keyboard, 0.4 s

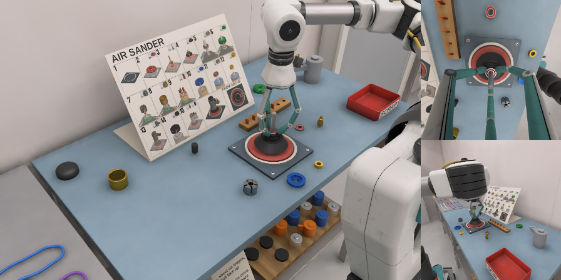R 162 628 841, 0 100 0, 27 0 -96, 24, tips 0 -18 199, 16 9 199, -16 9 199. Base. Camera 705, -1 62 79, 100 1 0

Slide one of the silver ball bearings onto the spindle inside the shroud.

> x15 thumb 0 -1 1 index 2 0 1
